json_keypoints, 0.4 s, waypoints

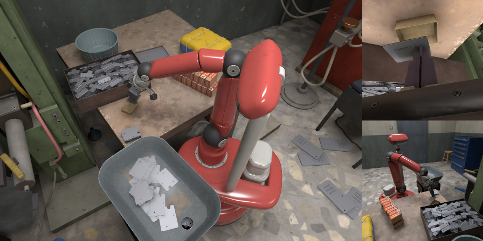R 484 -39 95, 46 -5 -89, 10 99 0, 0. Camera 49 668 946, 16 -60 -79, -96 -28 2
{"arm": {"points": [429.4, -33.5, 201.7, 483.4, -49.5, 95.2, 485.5, -29.2, 95.2]}}

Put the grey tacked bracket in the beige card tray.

{"arm": {"points": [441.9, -41.3, 190.3, 494.0, -61.7, 83.7, 497.8, -42.0, 83.6]}}
